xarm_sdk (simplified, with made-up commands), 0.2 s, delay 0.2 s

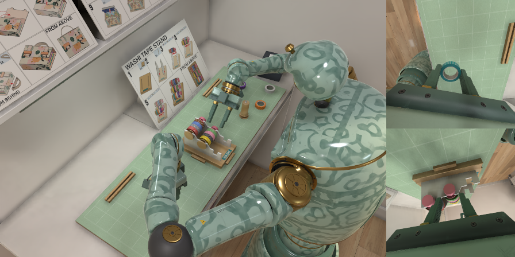R 444 -69 108, 0 71 -70, -100 0 0, 42. L 403 289 135, -1 0 -100, 94 -34 -1, 44. Base. Camera 36 753 1048, 36 -58 -73, -85 -53 0
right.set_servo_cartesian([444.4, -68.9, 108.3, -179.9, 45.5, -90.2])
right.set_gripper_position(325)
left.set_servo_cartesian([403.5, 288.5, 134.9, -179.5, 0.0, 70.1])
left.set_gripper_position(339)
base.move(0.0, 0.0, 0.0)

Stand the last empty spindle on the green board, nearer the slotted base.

right.set_servo_cartesian([432.3, -120.1, 139.6, -180.3, 32.0, -90.6])
left.set_servo_cartesian([403.4, 288.4, 134.9, -179.5, 0.1, 70.1])
left.set_gripper_position(262)
base.move(0.0, 0.2, 0.0)
